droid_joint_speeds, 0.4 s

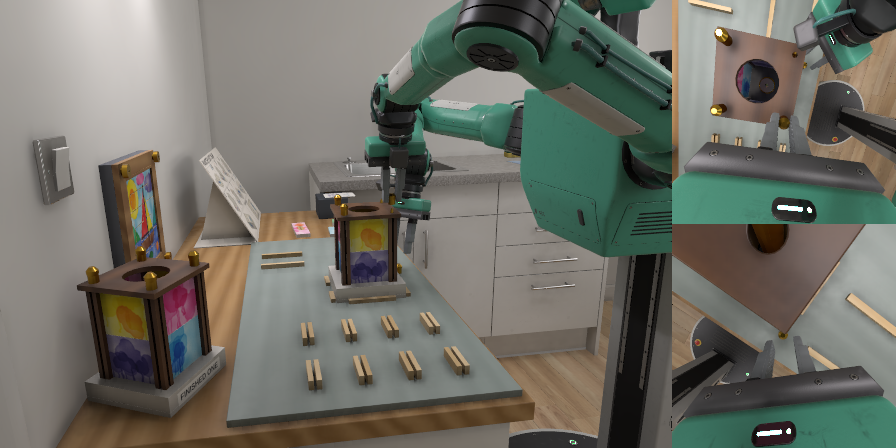R joints 105 63 -119 140 -106 63 -145, 406 -221 874, 18 17 -97, 71 -71 1, 29. L joints 117 14 -103 108 114 -63 -2, 459 -85 1030, 0 -24 -97, -100 -1 0, 16. Torso joints 574. Base. Camera 688 881 1225, -11 -96 -25, -99 12 -3

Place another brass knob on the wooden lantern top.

[-0.01, 0.00, -0.01, 0.00, -0.02, -0.01, 0.01, 0.74, -0.04, -0.01, -0.05, 0.02, -0.06, 0.06, 0.02, 1.00, 0.007, 0.000, 0.000, 0.000]
